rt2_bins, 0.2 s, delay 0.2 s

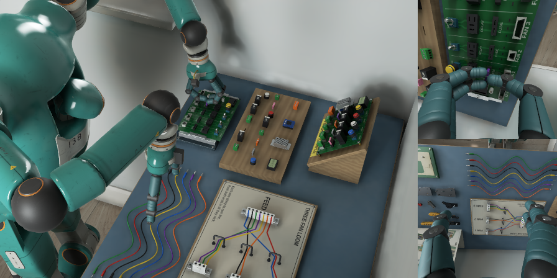R 400 -180 260, 0 0 -100, 0 100 0, 126, tips 0 -75 146, 12 74 147, -12 74 147. L 369 407 36, 23 -3 -97, -97 4 -23, 0, tips 0 8 128, 12 -9 129, -12 -8 130. Base. Camera 691 -1154 1357, -14 72 -68, 97 24 5

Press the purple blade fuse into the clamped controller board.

0 128 128 128 128 128 128 0 128 128 128 128 128 128 128 128 128 129 127 133 127 126 127 254 128 127 127 128 129 128 128 129 127 128 128 128
